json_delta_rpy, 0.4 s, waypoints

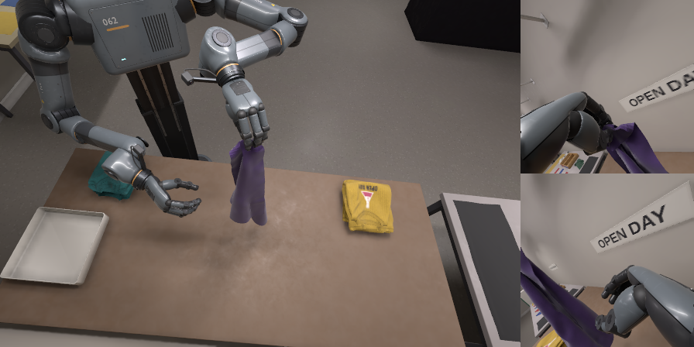R 576 -58 412, 26 89 -37, 96 -28 1, 30, tips 17 23 124, 26 70 125, 6 70 125, -15 71 121. L 614 95 626, 53 -2 -85, -85 0 -53, 0, tips 17 -45 120, 25 -59 124, 6 -58 123, -13 -54 121. Base. Camera 908 -82 1085, -39 30 -87, 50 86 7

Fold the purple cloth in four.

{"right": {"position": {"x": 0.3, "y": 4.5, "z": 10.0}, "rotation": {"roll": 0.9, "pitch": -0.4, "yaw": -0.5}, "thumb": {"thumb_x": 0.0, "thumb_y": 1.0, "thumb_z": 0.0}, "index": {"index_x": 0.3, "index_y": 1.7, "index_z": 0.1}, "middle": {"middle_x": 0.0, "middle_y": 0.4, "middle_z": 0.0}, "ring": {"ring_x": 0.0, "ring_y": -1.0, "ring_z": 0.0}}, "left": {"position": {"x": 0.2, "y": -0.5, "z": 0.7}, "thumb": {"thumb_x": 3.9, "thumb_y": -17.0, "thumb_z": -7.8}, "index": {"index_x": -0.9, "index_y": 14.3, "index_z": -5.9}, "middle": {"middle_x": 0.0, "middle_y": 6.2, "middle_z": -2.8}, "ring": {"ring_x": -0.1, "ring_y": 0.1, "ring_z": 0.0}}}
